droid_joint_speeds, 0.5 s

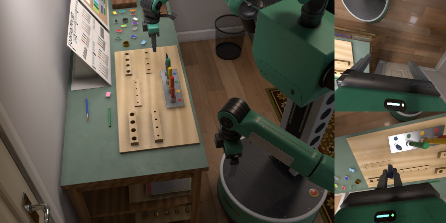R joints 64 100 -62 120 94 -89 45, 384 -537 188, 0 0 -100, 42 91 0, 16. L joints 90 43 -77 111 -85 102 -137, 531 178 244, 0 0 -100, 42 91 0, 110. Torso joints 589. Base. Camera 1037 690 1230, -34 -59 -73, -85 53 -4

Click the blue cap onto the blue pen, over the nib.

[0.04, 0.02, 0.12, 0.32, 0.10, -0.10, 0.31, 0.92, 0.00, 0.00, 0.00, 0.00, 0.00, 0.00, 0.00, 0.00, 0.000, 0.000, 0.000, 0.000]
